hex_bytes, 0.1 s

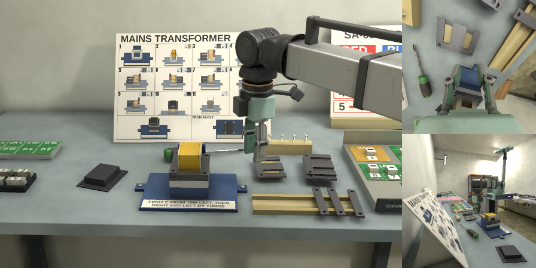R 109 427 850, 0 100 0, 35 0 -94, 35. Base. Camera 505, -1 41 91, 100 2 0

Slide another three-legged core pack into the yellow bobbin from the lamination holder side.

86679C85C80A8018C8A21800800800
